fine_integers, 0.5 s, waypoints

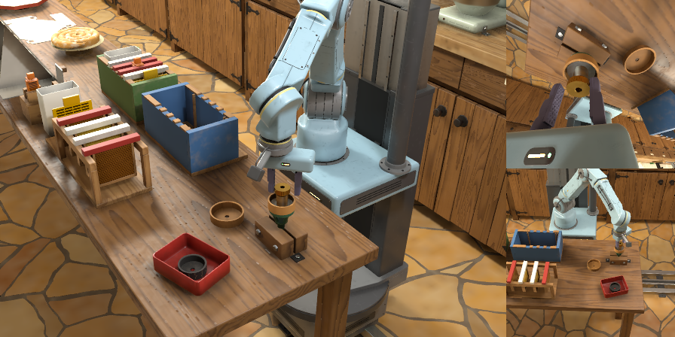R 478 340 966, -1 0 -100, 69 -72 0, 42. Base. Camera 1088 1165 1657, -47 -70 -53, -83 56 0
47794,33957,96571,-29153,-11657,122,4161,0,0,0

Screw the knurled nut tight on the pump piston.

46252,32441,103105,-29148,-11656,104,7161,-4,7,1
